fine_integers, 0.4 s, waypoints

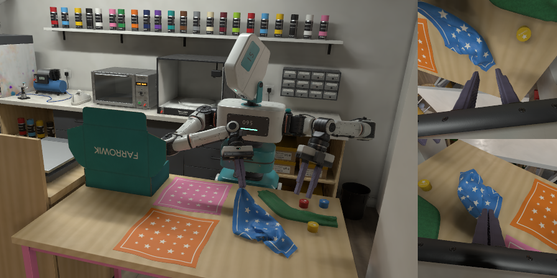R 457 43 141, 65 31 -70, 44 -90 0, 2. L 540 280 184, 39 -18 -90, -32 89 -32, 37. Base. Camera 1704 224 747, -92 -24 -32, -27 96 4
45733,4278,14074,-26716,-6151,-11327,170,54005,28005,18355,-5364,27069,-3693,3717,0,0,0

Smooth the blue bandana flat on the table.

45160,3780,13783,-26781,-6161,-11272,0,54303,27603,18237,-4803,27200,-3414,3417,-29,-5,2
